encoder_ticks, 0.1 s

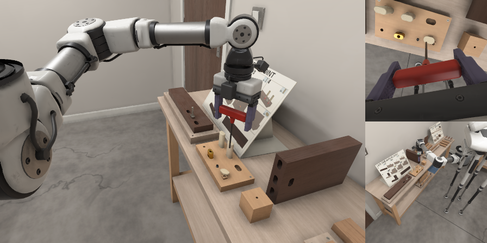R joints -51 101 84 107 78 93 120, 713 -32 203, 0 0 -100, 6 -100 0, 83. Torso joints 649. Base. Camera 274 -323 507, 57 64 -52, 74 -67 -2
1468,3198,3000,3268,2930,3101,3408,83,649,0,0,2048

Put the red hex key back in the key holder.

1523,3194,2999,3304,2932,3095,3438,70,649,0,0,2048
